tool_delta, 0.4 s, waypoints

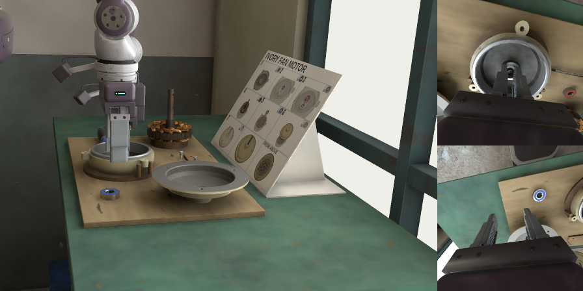R -160 286 954, 0 100 0, -29 0 96, 54. L -191 373 1207, -1 100 0, -30 0 96, 15. Base. Camera 1238, 2 27 96, 100 -6 0

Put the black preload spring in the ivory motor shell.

R500500500500500500500 L500500501500500500515
